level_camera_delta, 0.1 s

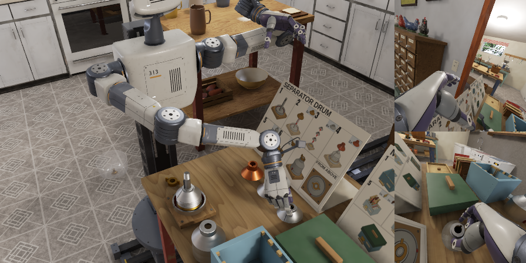R 256 878 800, 38 92 -11, -23 -2 -97, 29, tips 15 16 124, 15 77 126, 6 43 74, -10 40 66, -22 39 59. L 263 450 1124, 3 53 -85, -96 24 11, 96, tips 15 12 123, 21 -106 124, 4 -106 125, -13 -107 122, -28 -104 102. Camera 913, -3 58 82, 100 5 0

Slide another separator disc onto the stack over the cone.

R500500500500500500492t500505500i500494500m500500499r500500500l500500499
